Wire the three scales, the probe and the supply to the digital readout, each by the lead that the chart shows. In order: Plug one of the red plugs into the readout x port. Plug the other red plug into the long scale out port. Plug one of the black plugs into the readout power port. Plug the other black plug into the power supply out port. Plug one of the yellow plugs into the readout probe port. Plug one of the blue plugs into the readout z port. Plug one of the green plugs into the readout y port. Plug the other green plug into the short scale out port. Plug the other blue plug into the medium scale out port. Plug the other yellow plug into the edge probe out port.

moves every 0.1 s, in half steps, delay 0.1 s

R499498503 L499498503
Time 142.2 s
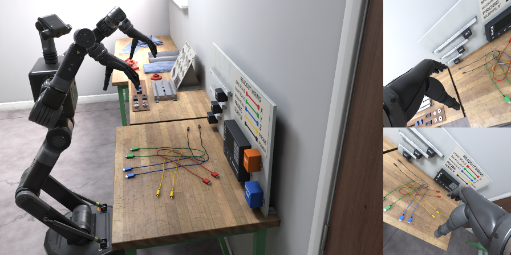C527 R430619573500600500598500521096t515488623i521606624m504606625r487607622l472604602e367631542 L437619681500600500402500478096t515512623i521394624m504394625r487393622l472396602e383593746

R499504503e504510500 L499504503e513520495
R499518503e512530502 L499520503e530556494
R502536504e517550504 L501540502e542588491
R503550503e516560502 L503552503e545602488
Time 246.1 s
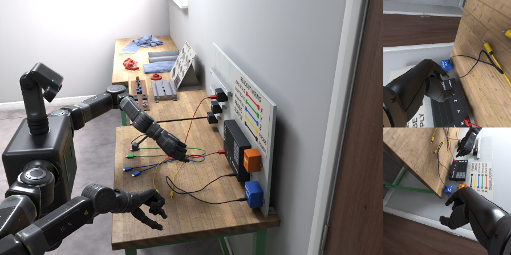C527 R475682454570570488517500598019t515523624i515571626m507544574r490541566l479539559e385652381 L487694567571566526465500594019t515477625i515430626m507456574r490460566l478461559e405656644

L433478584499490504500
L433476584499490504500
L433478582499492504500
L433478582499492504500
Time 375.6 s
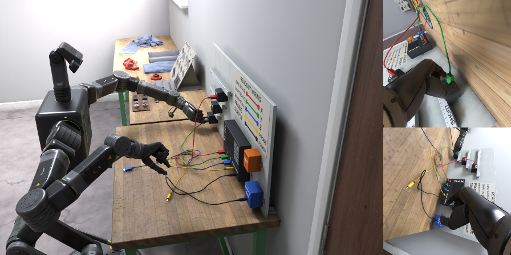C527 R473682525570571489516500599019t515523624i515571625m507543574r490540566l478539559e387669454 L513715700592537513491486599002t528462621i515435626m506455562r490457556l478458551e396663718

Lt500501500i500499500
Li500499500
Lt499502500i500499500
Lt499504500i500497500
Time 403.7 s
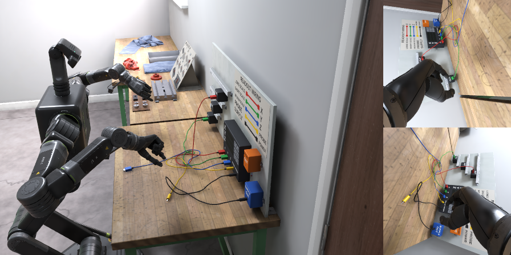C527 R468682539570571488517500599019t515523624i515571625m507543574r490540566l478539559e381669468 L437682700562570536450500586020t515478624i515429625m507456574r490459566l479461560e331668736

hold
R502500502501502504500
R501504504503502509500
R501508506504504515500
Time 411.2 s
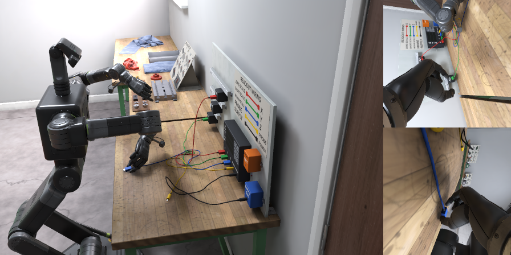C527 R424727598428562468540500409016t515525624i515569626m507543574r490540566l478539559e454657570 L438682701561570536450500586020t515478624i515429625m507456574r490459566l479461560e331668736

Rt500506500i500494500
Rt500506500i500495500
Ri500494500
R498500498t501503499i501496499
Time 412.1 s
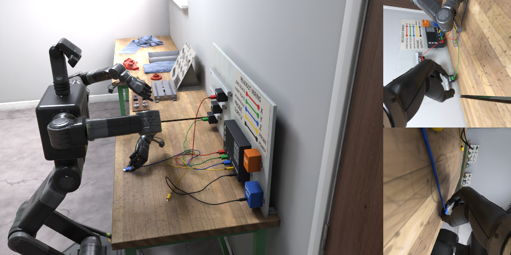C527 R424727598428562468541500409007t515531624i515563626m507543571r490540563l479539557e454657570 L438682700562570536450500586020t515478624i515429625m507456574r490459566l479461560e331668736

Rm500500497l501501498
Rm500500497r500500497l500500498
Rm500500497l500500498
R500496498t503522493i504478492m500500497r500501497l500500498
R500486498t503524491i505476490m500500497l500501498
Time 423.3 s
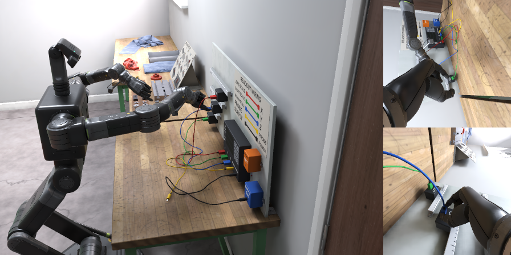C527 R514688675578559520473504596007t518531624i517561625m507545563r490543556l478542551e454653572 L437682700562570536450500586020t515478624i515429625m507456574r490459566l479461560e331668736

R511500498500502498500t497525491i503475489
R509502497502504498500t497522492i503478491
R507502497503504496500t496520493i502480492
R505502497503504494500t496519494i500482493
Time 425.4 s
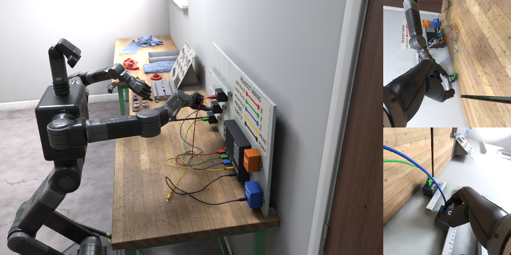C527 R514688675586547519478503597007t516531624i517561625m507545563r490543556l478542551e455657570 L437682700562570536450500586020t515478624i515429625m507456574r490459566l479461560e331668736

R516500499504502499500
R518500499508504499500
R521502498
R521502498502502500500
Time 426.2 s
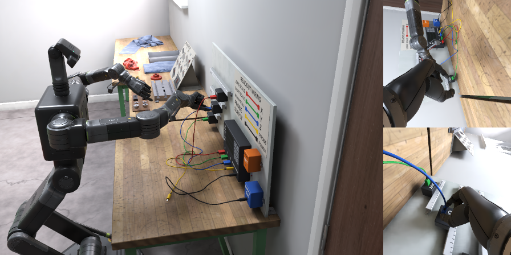C527 R515688676587547515484499599007t517531624i517560625m507546563r490543556l478542551e454660572 L437682700562570536450500586020t515478624i515429625m507456574r490459566l479461560e331668736

R519506493500486500500
R518502491500480500500
R518500491500482498500
R517498493500490498500
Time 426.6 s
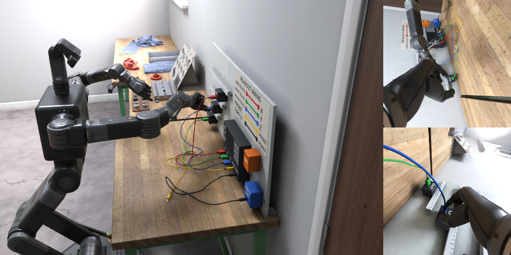C527 R515688676586547521477499597007t518531624i517561625m507546563r490543556l478542551e455659570 L437682700562570536450500586020t515478624i515429625m507456574r490459566l479461560e331668736

R514498498500500500500
R514498500502510500500
R514498500502512500500
R514498500502510498500
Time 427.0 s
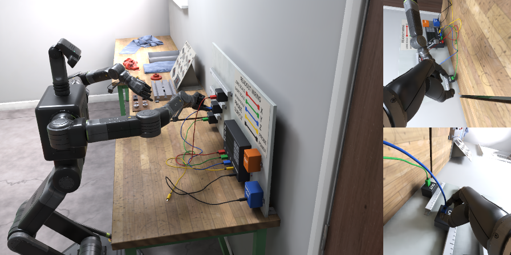C527 R516688675586547522475499597007t518531624i517561625m507546563r490543556l478542551e455658569 L437682700562570536450500586020t515478624i515429625m507456574r490459566l479461560e331668736

R514500498
R513502498
R514502498500500500500
hold
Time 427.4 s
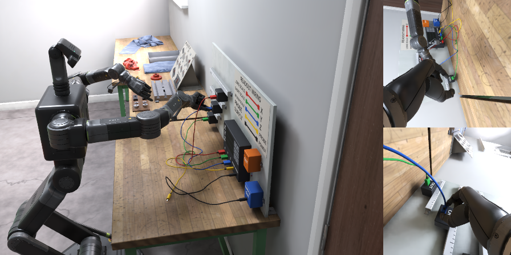C527 R516688676587546519479499598007t518531624i517561625m507546563r490543556l478542551e455659570 L437682700562570536450500586020t515478624i515429625m507456574r490459566l479461560e331668736

hold
hold
R507500497t501534486i505468484
R501500496498500498500t501531487i505470485
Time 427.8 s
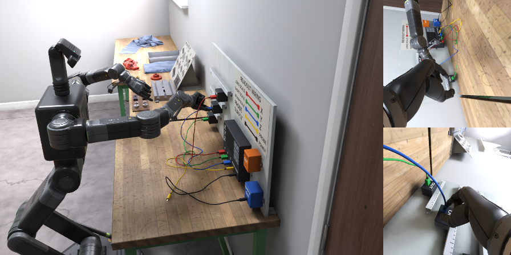C527 R516688676586547519479499598007t518531624i517561625m507546563r490543556l478542551e454659570 L437682700562570536450500586020t515478624i515429625m507456574r490459566l479461560e331668736

R497498495498498500500t501530488i505471486
R495496495t502529489i505472488
R493496495t502528489i505473488
R492494497i505474488
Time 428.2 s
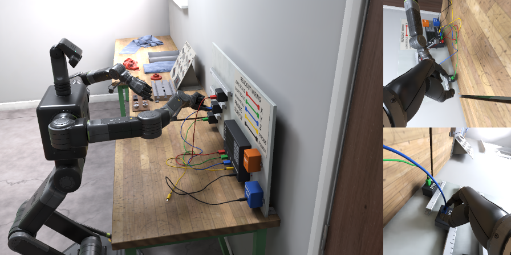C527 R515688675586547519478501598008t516531624i515561625m507546563r490543556l478542551e455659569 L438682701561570536450500586020t515478624i515429625m507456574r490459566l479461560e331668736

R492494497t502527490
Rt502526490i504474488
hold
hold
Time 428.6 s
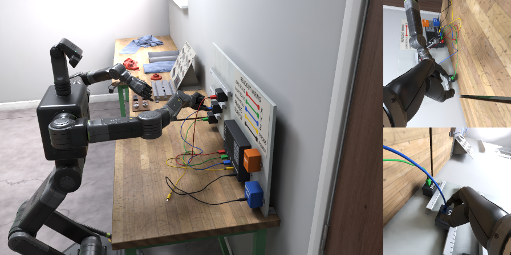C527 R515688675586547519478500598008t516531624i518561626m507546563r490543556l478542551e455659569 L438682701561570536450500586020t515478624i515429625m507456574r490459566l479461560e331668736

R496496497
hold
hold
Rt503526490i501474489
R498498498500500500500
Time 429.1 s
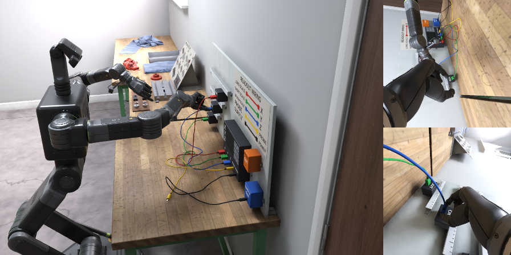C527 R515688675586547519478500598008t517531624i520561626m507546563r490543556l478542551e455659569 L438682701561570536450500586020t515478624i515429625m507456574r490459566l479461560e331668736

R498496498
hold
hold
R498498498
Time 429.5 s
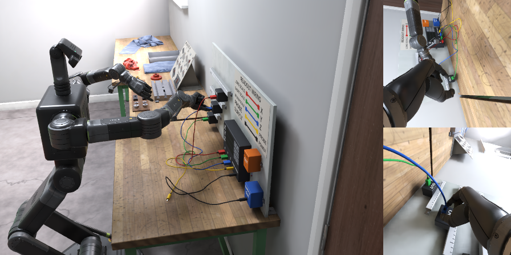C527 R515688675586547519478500598008t516531624i515561625m507546563r490543556l478542551e455659569 L438682701561570536450500586020t515478624i515429625m507456574r490459566l479461560e331668736

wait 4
Rt502515495i503486495
Rt500501500i500499500
Rt500499500i500501500
Rt500498500i499501500
Rt500498500i500501500
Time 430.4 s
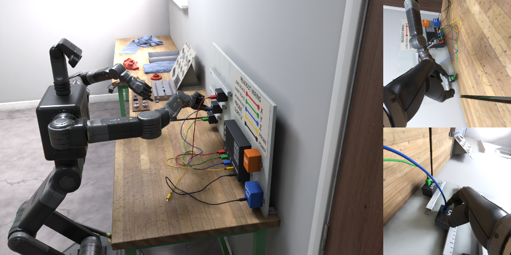C527 R515688675586547519478500598011t516529625i515564626m507546563r490543556l478542551e455659569 L438682701561570536450500586020t515478624i515429625m507456574r490459566l479461560e331668736

Rt500498500i500502500
Rt500496500i500505500m500500502r500499502l500499501
Rm500497505r500498506l501498505
Rt499498500m500499504r500499505l500499504
Rm499499508r500499503l500499503
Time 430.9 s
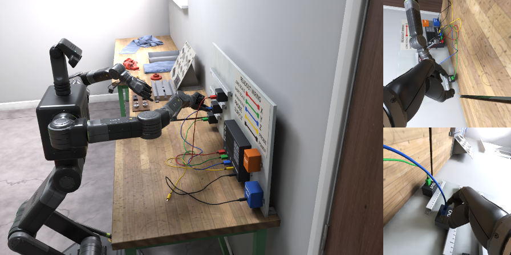C527 R515688675586547519478500598016t516525624i515568626m507545565r490542558l478540552e455659569 L438682701561570536450500586020t515478624i515429625m507456574r490459566l479461560e331668736

R487490496t499499500i500501500m499500503r500498503l500500502
R465474494498500502500m500500502r500498504
R441458488498502510500m500500502r500499503
R422450484496506522500r500500502l500500502
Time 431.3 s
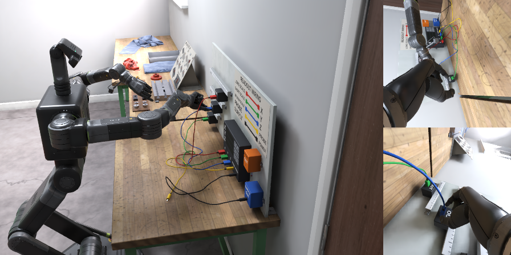C527 R512686675586547519478501598017t515524624i515570626m506543571r490540563l478540556e455658568 L438682701561570536450500586020t515478624i515429625m507456574r490459566l479461560e331668736

R411460476496512526500t500503499i500496499m500500503r500501502l501499503
R402480471497516520500t500510498i501489497m500500501r500501500l501499501
R397504464500518512500t500502500i500497500m500500501r500501501l501500501e503492482
R398516458501520506500t501508498i501492498m500500499r500500499l500500499
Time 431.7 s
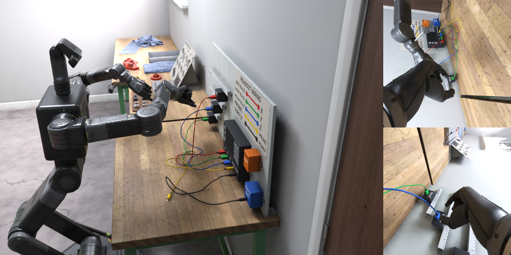C527 R495680670580559512485500599012t515527624i515566625m506543573r490540566l479539559e456652563 L438682701562570536450500586020t515478624i515429625m507456574r490459566l479461560e331668736

R406522447500524502500t500497501i499504501m500500501r500500501l500500501
R416520437500528500500
R430518425500534500500
R448512414500538502500
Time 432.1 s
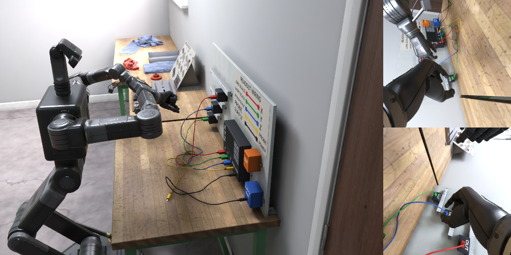C527 R475683660579561500501499600010t515529624i515565625m506543574r490540566l479539559e457654560 L438682701561570536450500586020t515478624i515429625m507456574r490459566l479461560e331668736

R461510408498540502500e502496488
R470508405498540500500e502494486
R474506404498540500500e500494490
R480506407500540500500
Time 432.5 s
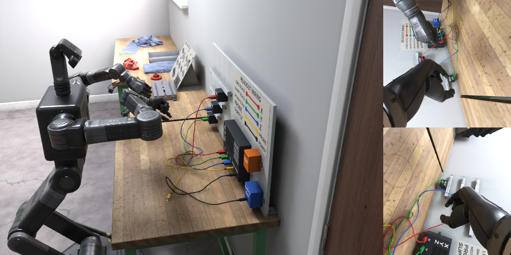C527 R466686641576561479527499596013t515527624i515566625m506543574r490540566l479539559e457654556 L438682700562570536450500586020t515478624i515429625m507456574r490459566l479461560e331668736

R483506412500540500500e502494488
R488508419500540500500e499474496
R494508428500540500500e498460498
R503508438500540500500e498464500
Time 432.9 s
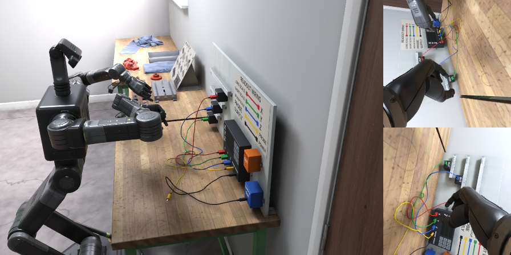C527 R462687623568562460552498586013t515527624i515566625m506543574r490540566l479539559e457652553 L438682700561570536450500586020t515478624i515429625m507456574r490459566l479461560e331668736

R511512447500538500500e495468507
R520512457500538498500e495454507
R523512461500538498500e489448514 Le498500500
R523512461502540498500e489450514
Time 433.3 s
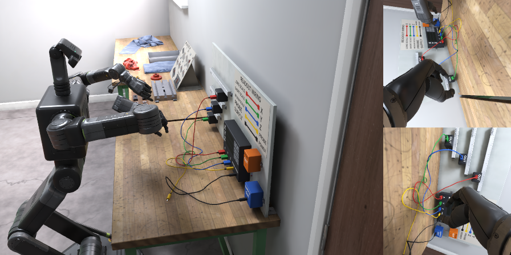C527 R463689611555561444572497569013t515527624i515566625m506543574r490540566l479539559e456644553 L438682701562570536450500586020t515478624i515429625m507456574r490459566l479461560e331668736

R523512461502540498500e489460516
R525510462503538496500e489464514
R525512462503536496500e492476511
R525512462503538496500e494482509
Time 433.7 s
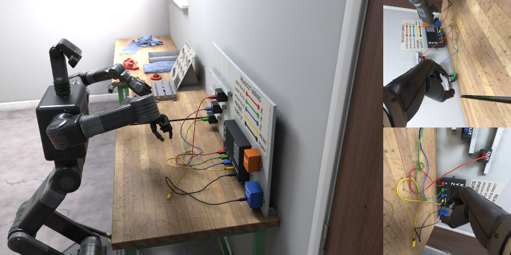C527 R468692603539561431589495546013t515527624i515566625m506543574r490540566l479539559e454635556 L438682701562570536450500586020t515478624i515429625m507456574r490459566l479461560e331668736

R523512461500538498500e494484511
R525512462500538498500e494484511
R523514463500536498500e497492508
R520510465501532496500e497494508
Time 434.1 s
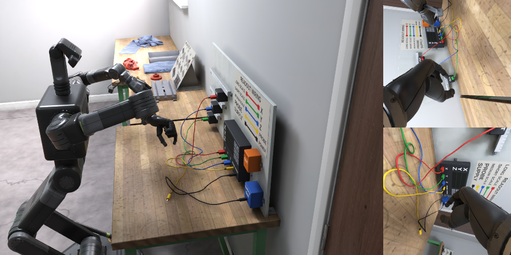C527 R472695595521561424598493521013t515527624i515566625m506543574r490540566l479539559e453631557 L438682700562570536450500586020t515478624i515429625m507456574r490459566l479461560e331668736

R517508471501526496500e499500506
R514504478500520498500e499500504
R509502483500514500500e500500502
hold
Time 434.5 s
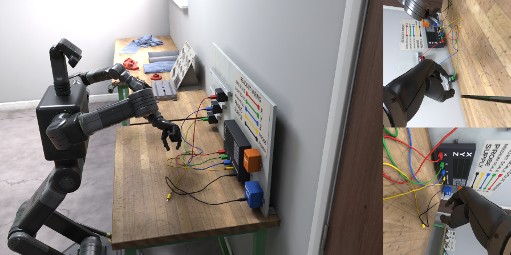C527 R475697589507561421600491501013t515527624i515566625m506543574r490540566l479539559e453631558 L438682701562570536450500586020t515478624i515429625m507456574r490459566l479461560e331668736

hold
hold
B500497496
R500500498 B499485484
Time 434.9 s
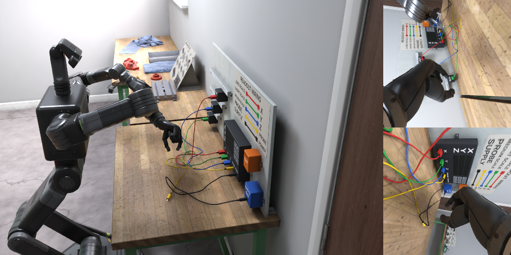C527 R476697588504561421600491498013t515527624i515566625m506543574r490540566l479539559e453631558 L438682701561570536450500586020t515478624i515429625m507456574r490459566l479461560e331668736

B498469467
B497456453
B497450446
B497453450
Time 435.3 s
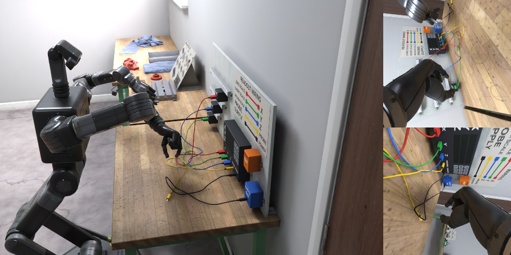C527 R475697569498561421599491490013t515527624i515566625m506543574r490540566l479539559e450631538 L447683684564570530457500590020t515478624i515429625m507456574r490459566l479461560e344667728

B498464462
B499482480
R496494518498500498500
hold
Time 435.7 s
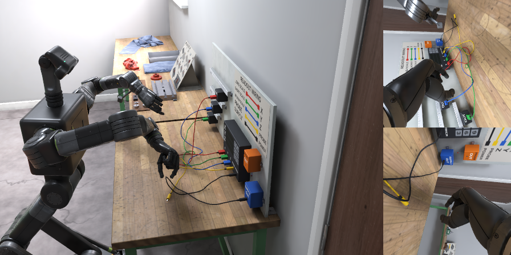C527 R472698537489562422597491479013t515527624i515566625m506543574r490540566l479539559e443631514 L457682654567570524468499595020t515478624i515429625m507456574r490459566l479461560e359668713

R500498506
hold
hold
hold
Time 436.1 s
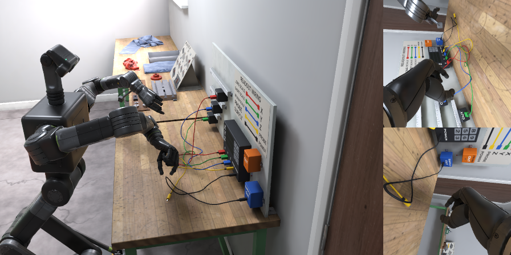C527 R472697542489561422597490479013t515527624i515566625m506543574r490540566l479539559e444631515 L457683659567570523468500595020t515478624i515429625m507456574r490459566l479461560e359668714

hold
hold
hold
hold
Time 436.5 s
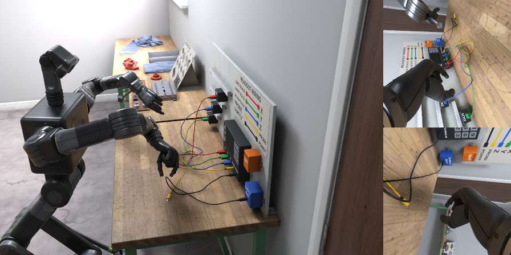C527 R472697540489561422597490479013t515527624i515566625m506543574r490540566l479539559e443631515 L457682657567570523468500595020t515478624i515429625m507456574r490459566l479461560e359668713

R500520496e500498514
R498540496e503502524
R498554498e507516526
R498556500
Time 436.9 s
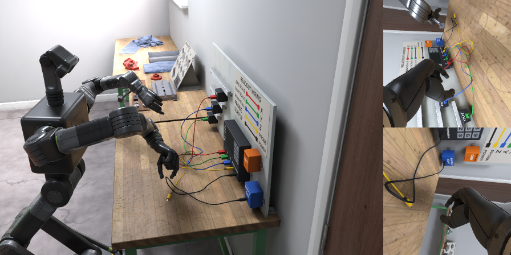C527 R472701540489561422597490479013t515527624i515566625m506543574r490540566l479539559e444631517 L457682657567570523468500595020t515478624i515429625m507456574r490459566l479461560e359668713

R498550498
R498536498
R498520496
hold
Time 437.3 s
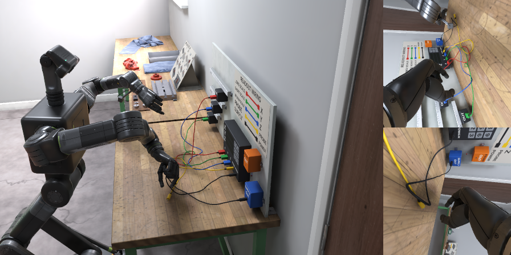C527 R472711540489561422597490479013t515527624i515566625m506543574r490540566l479539559e445637520 L457682658567570523468500595020t515478624i515429625m507456574r490459566l479461560e359668713

hold
hold
R500512500
R502528502500502502500
R502548506
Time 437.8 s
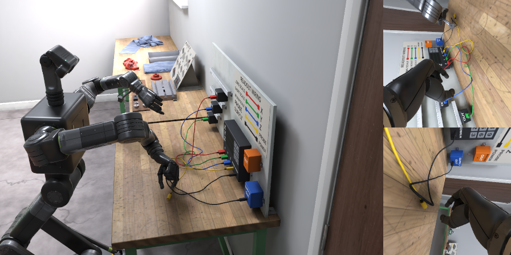C527 R472713540489561422597490479013t515527624i515566625m506543574r490540566l479539559e446638520 L457682657567570523468500595020t515478624i515429625m507456574r490459566l479461560e359668713

R504556510
R504552516
R504538518
R504524518e502532514
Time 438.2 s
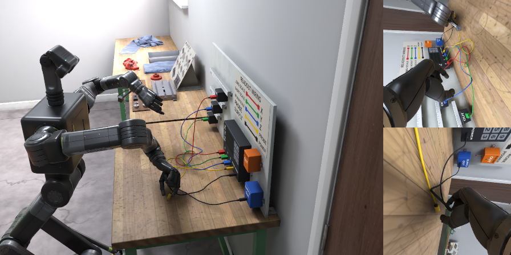C527 R472723542488561422597491478013t515527624i515566625m506543574r490540566l479539559e447646524 L457682657567570523468500595020t515478624i515429625m507456574r490459566l479461560e359668713

R502516514e502532504
R502512508
R500508502
R500506500
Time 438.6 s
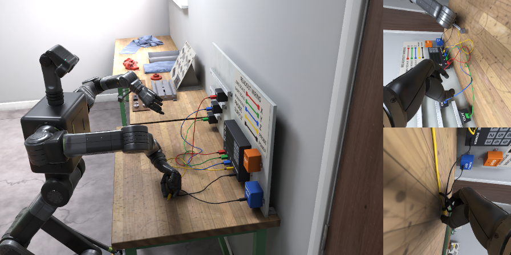C527 R473727546488561422597491478013t513527624i515566625m506543574r490540566l479539559e448652526 L457682657567570523468500595020t515478624i515429625m507456574r490459566l479461560e359668713

Rt504499500
Rt504505500i500496500
hold
Ri500496500
